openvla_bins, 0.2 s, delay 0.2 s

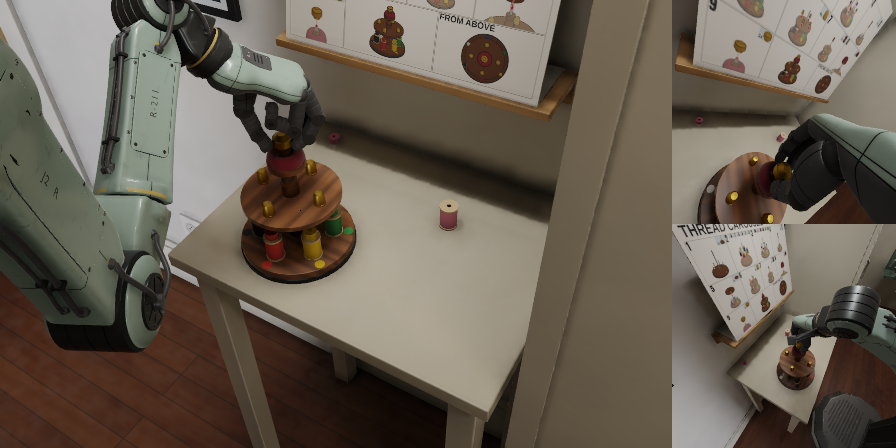R -78 -122 975, 8 71 70, 98 -17 7, 24, tips 18 35 148, 31 78 150, 8 78 149, -13 51 67. Camera 800, -8 -71 -70

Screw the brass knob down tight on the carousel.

128 128 128 122 86 86 70 128 127 128 128 130 128 128 130 128 128 128 128
